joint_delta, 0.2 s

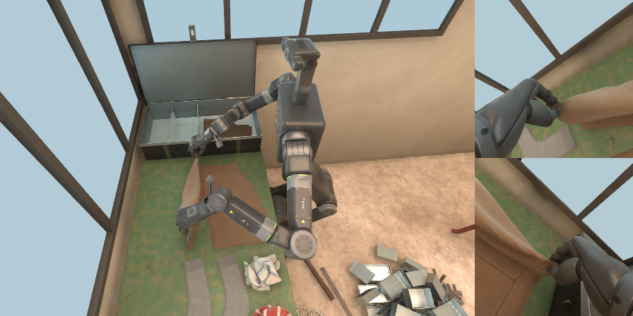R joints 46 16 -60 111 11 -86 51, 470 21 924, 18 5 -98, 95 26 19, 0, tips 19 41 123, 21 57 127, 7 54 127, -12 47 122, -28 49 110. L joints -7 71 17 122 47 -70 42, 429 446 1014, 19 4 -98, -95 -26 -19, 0, tips 19 -40 123, 21 -55 126, 7 -50 125, -12 -47 122, -28 -49 109. Torso joints 323. Base. Camera 208 864 1933, 4 -64 -77, -100 -6 0

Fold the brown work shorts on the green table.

R488508494538483482510500t502534481i499474488m499486493r500500500l500500500 L416439631570503441464500t502465481i498525489m498511494r500499500l500499500 B500500500
